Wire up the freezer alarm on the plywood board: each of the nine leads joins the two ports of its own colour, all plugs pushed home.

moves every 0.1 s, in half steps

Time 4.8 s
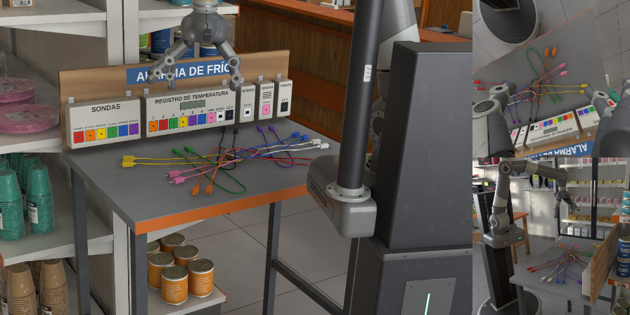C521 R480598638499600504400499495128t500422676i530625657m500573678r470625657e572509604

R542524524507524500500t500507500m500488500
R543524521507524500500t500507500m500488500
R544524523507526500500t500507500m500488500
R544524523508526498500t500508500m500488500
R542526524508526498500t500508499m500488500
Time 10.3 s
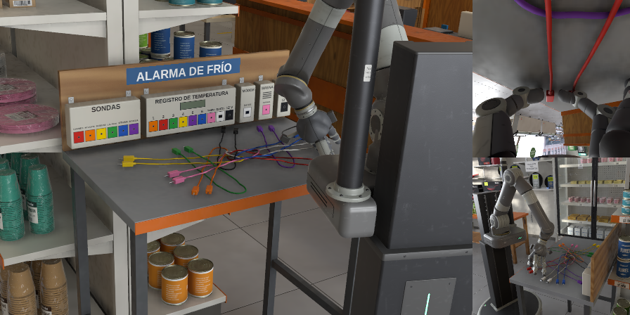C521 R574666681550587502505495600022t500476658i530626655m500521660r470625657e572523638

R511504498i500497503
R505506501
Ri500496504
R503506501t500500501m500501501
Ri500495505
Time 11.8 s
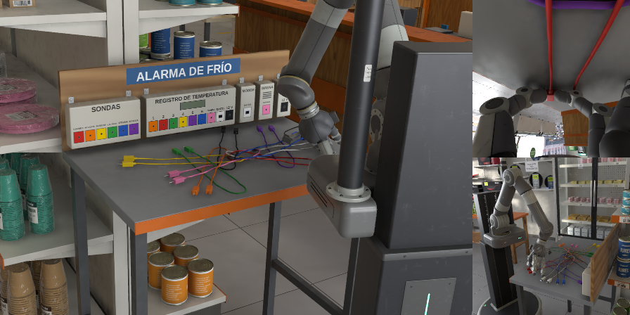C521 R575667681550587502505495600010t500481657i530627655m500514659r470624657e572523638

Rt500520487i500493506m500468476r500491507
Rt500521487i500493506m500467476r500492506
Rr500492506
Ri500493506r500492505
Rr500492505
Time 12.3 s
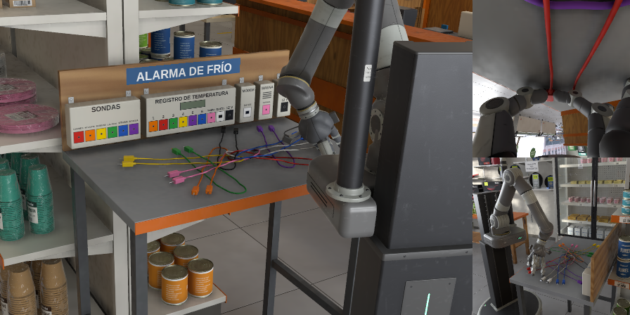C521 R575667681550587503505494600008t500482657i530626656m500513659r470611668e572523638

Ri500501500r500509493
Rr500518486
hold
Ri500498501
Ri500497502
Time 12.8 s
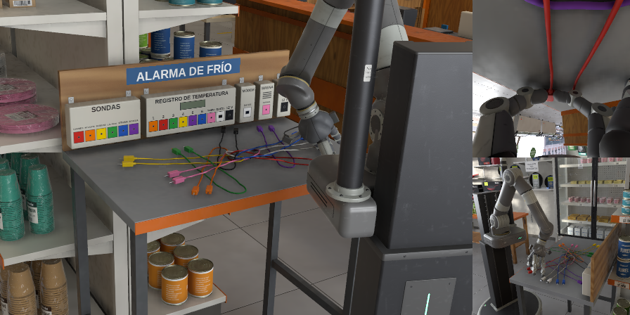C521 R575667681550586502505494600008t500482657i530627655m500513659r470625656e572523638

Ri500496503
Ri500496504
hold
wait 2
R502500499
R500490500
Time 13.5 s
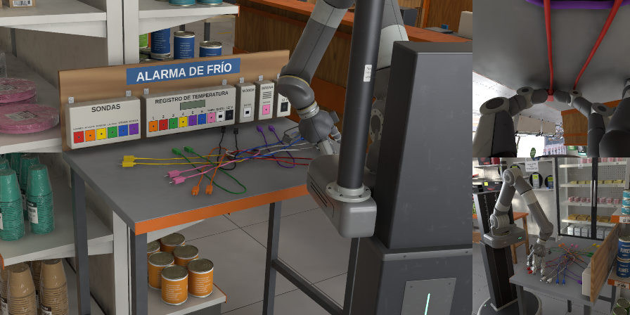C521 R575666681550586502505495600008t500482657i530625656m500513659r470626656e572523637

R495472499496500500500
R482454497498496501500i500501499
R462440495500488500500
R443434490500482500500
R422434486502472499500
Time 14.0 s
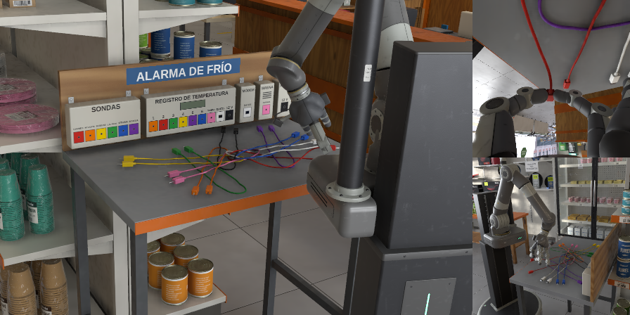C521 R564651679549587507494495600008t500482657i530625656m500513659r470626656e573517627

R406440484502464499500
R395454481503460501500
R391468481501458502500
R388482480501456502500
R384492478502456503500
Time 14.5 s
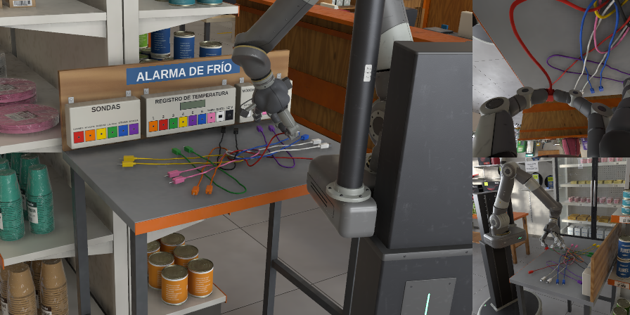C521 R534641674541587528454493589008t500482657i530625656m500513659r470626656e568514617

R382498477502454503500
R382500477502454503500
R383502479502454503500
R383502479502454503500e470514508
R382500477500452504500e471514510
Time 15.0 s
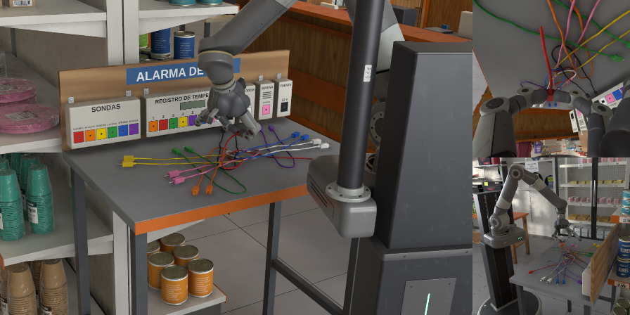C521 R500642668522587544421490560008t500482657i530625656m500513659r470626656e559517618

R383500479500452504500e470514508
R383500479501454506500e467516508
R383500479501454506500e468518509
R383500479500452504500
R383500479499452505500
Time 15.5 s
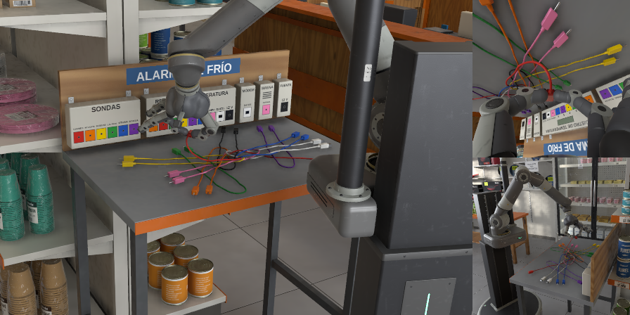C521 R467641661498587549403487519008t500482657i530625656m500513659r470626656e549522621

R383500479499454505500
R384500481499454505500
R382502482499452505500
R382504486499454505500
R384510492499456505500e460552535
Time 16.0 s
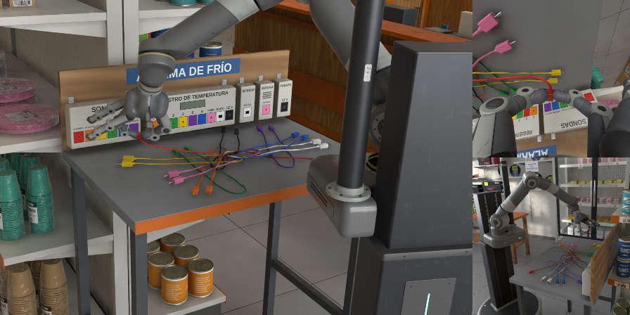C521 R433642655475588541404485475008t500482657i530625656m500513659r470626656e538532626

R385518499499458505500
R392526506499462505500
R404532511499466505500
R427534513499474505500
R450534518498484504500
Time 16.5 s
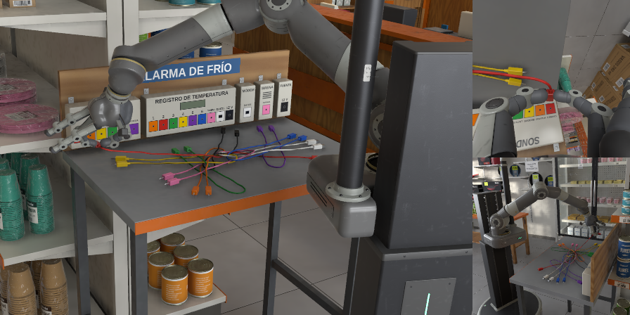C521 R407651656462588530417482448008t500482657i530625656m500513659r470626656e525550634

R474528515
R490520511
R498508504501500502500
R501502502501500502500
hold
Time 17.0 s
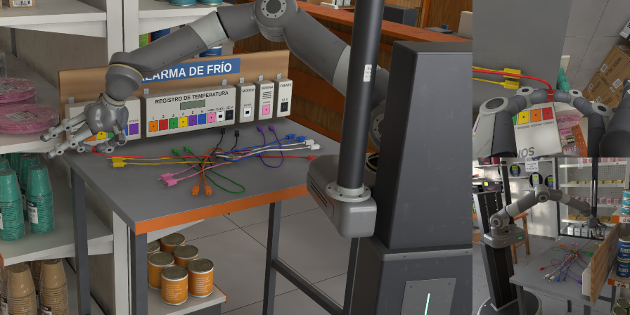C521 R405654658461587529418481446008t500482657i530625656m500513659r470626656e523555635

hold
R491500517503500501500
R481500535505500501500
R474500546507500503500
R470498548508500505500
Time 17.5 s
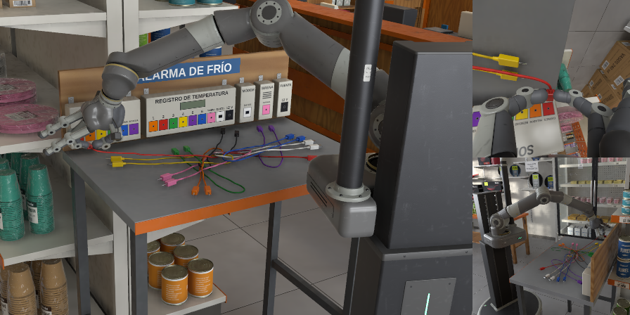C521 R400654666460586532418482445008t500482657i530625656m500513659r470626656e521559636

R473500544
R479500538504500502500
R485500530
R489498521
R490498515
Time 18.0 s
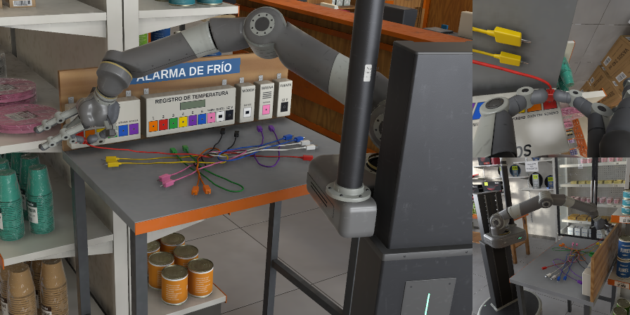C521 R395654675458584534418482445008t500482657i530625656m500513659r470626656e517566637

R491500512
R491500512
R490498515
R490498518
R487498522
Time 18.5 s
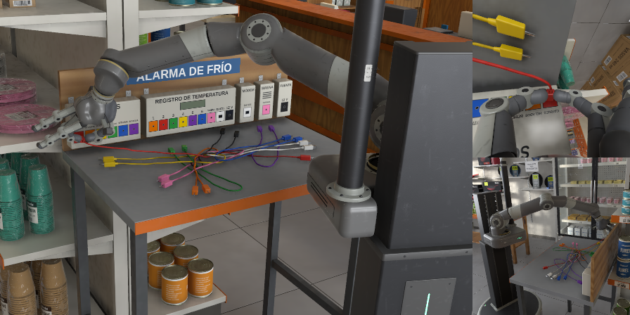C521 R393654677459585534418482445008t500482657i530625656m500513659r470626656e515570637

R487498522
R487498524
hold
R491498517
hold
hold
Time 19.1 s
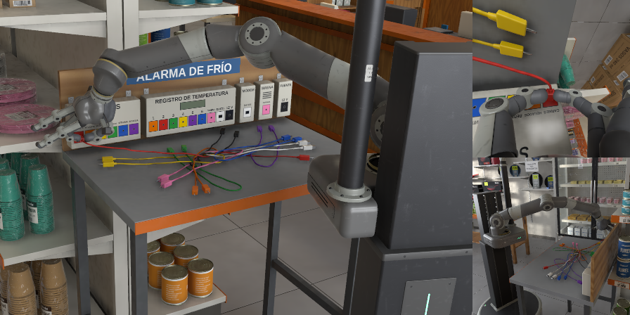C521 R392655678459584534418482445008t500482657i530625656m500513659r470626656e514572636

Rt500511494m500481489
R492498514t500499500m500499500
R494498513t500499500m500501500
R497498511t500498500m500503500
R503502498t500497500m500503500
R506500494t500494500m500506500
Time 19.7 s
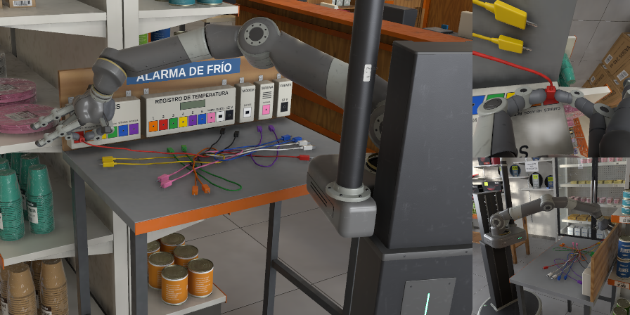C521 R391654680458584534418482445014t500479657i530625656m500516660r470626656e514572637

R505496492t500497501i500500501m500507501r500499501e507496508
R507490489m500504500e509488507
R512480481
R517470474
R527460475501498497500
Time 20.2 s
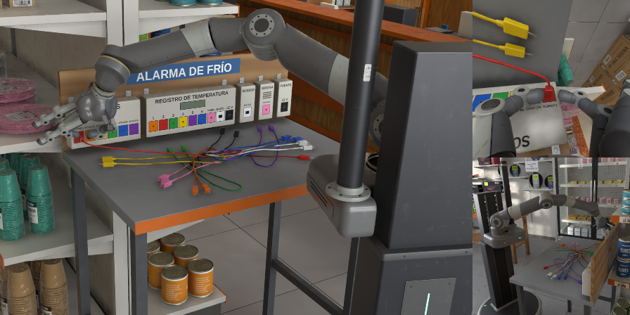C521 R394650675458584534419482445022t500476657i530625656m500522660r470625656e518566637

R539458484500498493500
R558468515501494486500
R572484546502490480500
R582496568503488477500
R586502574505486474500
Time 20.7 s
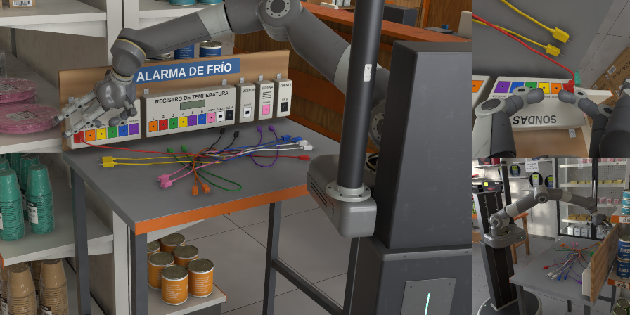C521 R411643682467588534421494439022t500476658i530625656m500522660r470625656e527555641

R587506576507486473500
R584510575508488474500e530498527
R576520569507490477500
R562534556506490483500
R536546532503494489500
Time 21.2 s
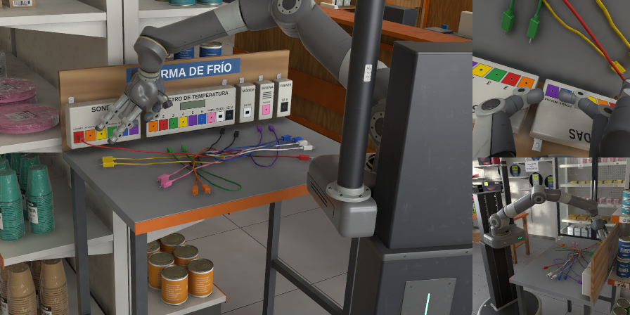C521 R433648702482591537431515430022t500476658i530625657m500522660r470625656e535555648

R517552513
R504548502502500499500
R501536502
R502522499i500499501
R503516498
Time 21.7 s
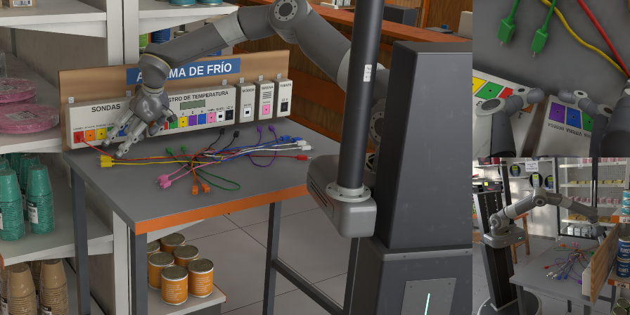C521 R435659703483591537431517429022t500476657i530627654m500522660r470625656e533559650

R509512492i500496503
R516506488i500495505
R530502480i500493506
R539502472i500493506
R543502467502498496500i500492507
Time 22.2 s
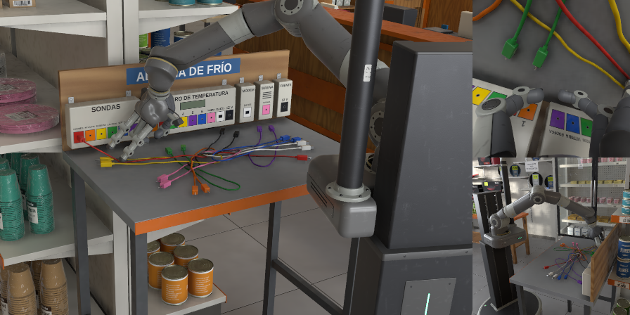C521 R440660699483591537430516430022t500476658i530626655m500522660r470625656e537553650

R545504466
R541500467
R542502468e525470492
R543502467
R543502467i500498502
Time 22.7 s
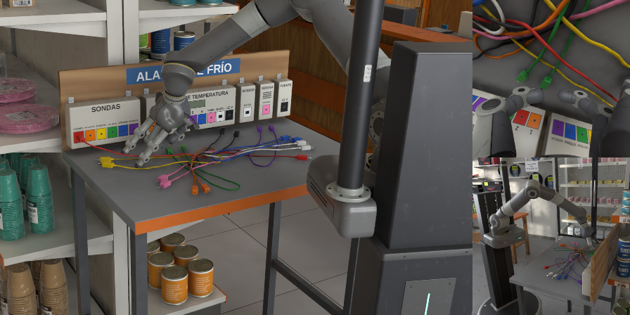C521 R452660690483591537431516430022t500476658i530623658m500522660r470625656e545544647

R542502468
R540500469i500499501
R533494473
R525486480i500499501
R514466489i500501500r500500501
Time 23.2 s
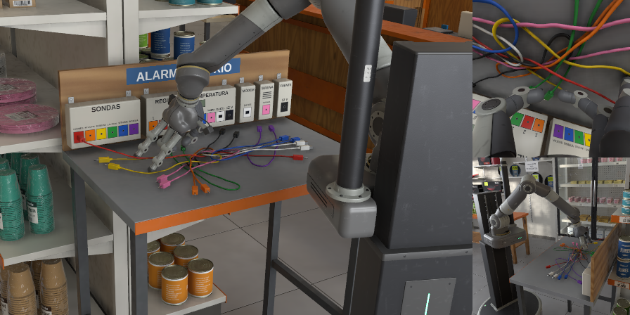C521 R461659683484591538431517430022t500476658i530622659m500522660r470625657e550536643

R507450496i500502498
R502450499
R499462498i500502498
R500478500i500504496
Rr500502498
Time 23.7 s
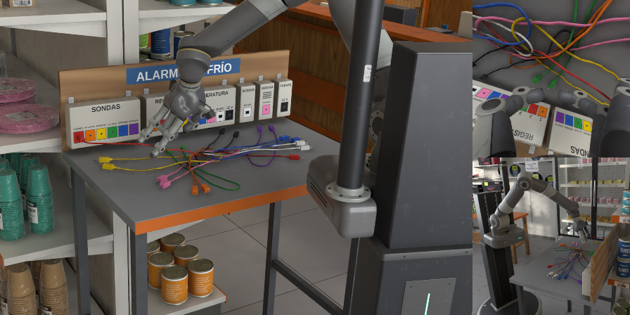C521 R462648683485591538431518430022t500476658i530622660m500522660r470623659e554531639

hold
Ri500503497r500503497
Rr500504495
Rr500505494
Rr500507493
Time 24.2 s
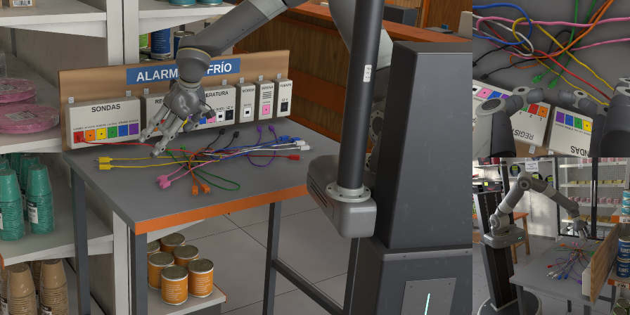C521 R462648683485591538431518430022t500476658i530621660m500522660r470622660e554531639

Ri500503497r500508492
R500498496500506500500r500508491
R498494489500516500500r500507492
R496488477500534500500i500503497r500507492
R495484468501552502500r500505495e463504478
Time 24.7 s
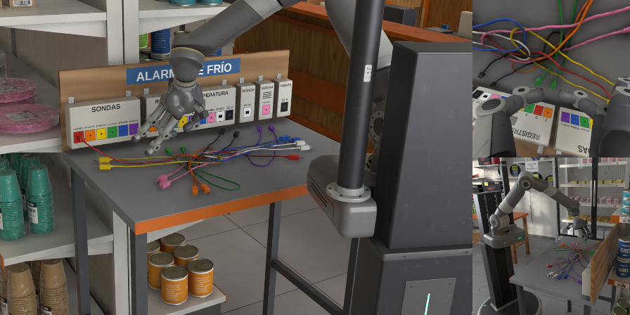C521 R462646679492591540418517445022t500476658i530619662m500522660r470625656e551531637

R492482458500568500500i500503497r500502498
R491482454500578500500i500503497r500501499
R490484452500582500500i500503497
R492486451500582500500i500507494r500501499
R492490451499582498500
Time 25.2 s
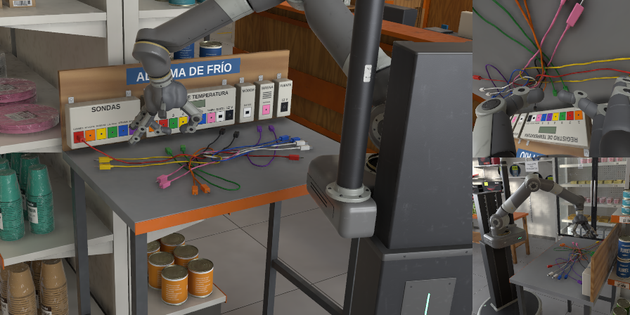C521 R460642666521591535403516517022t500476658i530620661m500522660r470624657e536536629

R492496451499582498500i500507493
R492500451500580500500i500503497e453542495
R493500453500580500500
R493500453497580499500
R492500451497582499500i500504496
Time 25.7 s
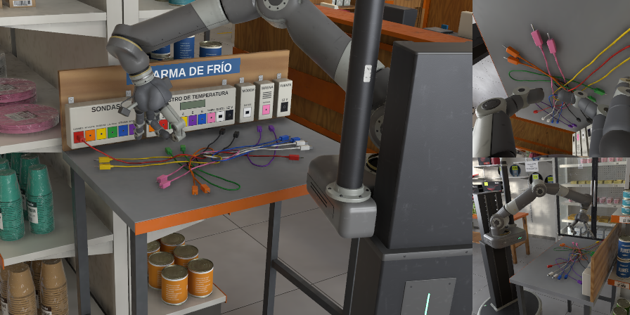C521 R458641652540591508444517581022t500476658i530622659m500522660r470624658e524547627

R493500453500582500500
R495500452500580500500
R495502452498580501500
R494502455498582501500e519492521
R495502452498582501500e528482520
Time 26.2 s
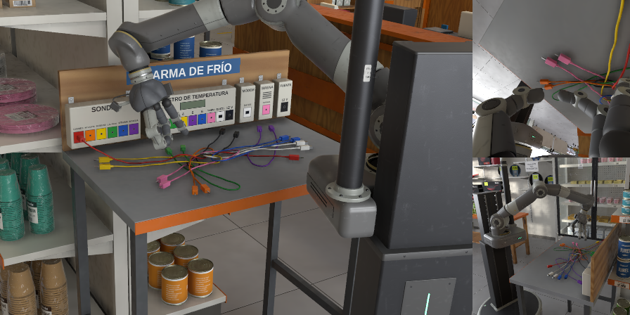C521 R456642637534591477520517597022t500476658i530622659m500522660r470624658e523549630

R495504452500582500500e533472513
R494506450501582502500
R493508453499582503500
R495506456499576503500
R495506461499568503500
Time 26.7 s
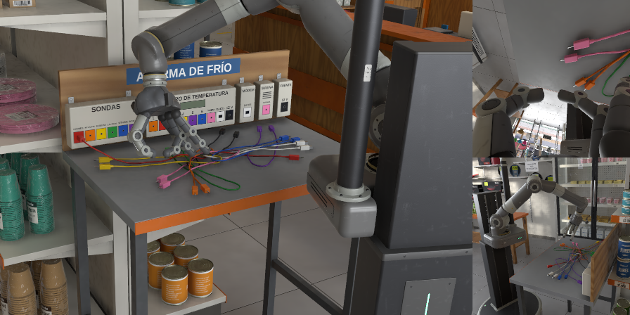C521 R454644624509591460581517556022t500476658i530622659m500522660r470624658e533538630

R496504470501552502500
R498502480501534502500
R498502489498518501500
R501500497500506500500
hold
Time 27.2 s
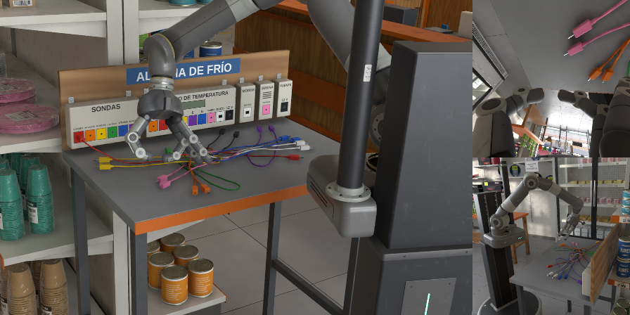C521 R453644620499592460592517536022t500476658i530622659m500522660r470624658e538533627

hold
R500500512500486500500
R499500526500468500500
R498500543500448500500
R498500555500432500500
